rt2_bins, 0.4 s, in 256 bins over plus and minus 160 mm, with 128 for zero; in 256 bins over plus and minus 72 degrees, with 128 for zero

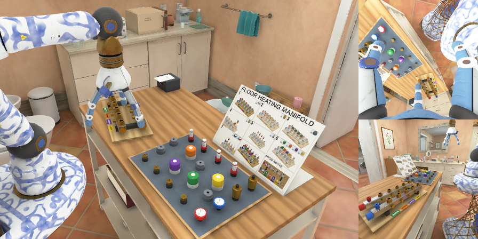R 204 -251 393, 0 0 -100, 0 100 0, 142, tips 0 -82 147, 71 41 147, -71 41 147. Base. Camera -293 -761 801, 73 45 -52, 53 -85 1

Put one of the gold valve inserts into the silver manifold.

0 146 138 108 128 128 121 25 128 137 128 121 123 128 136 123 128 128 128 128
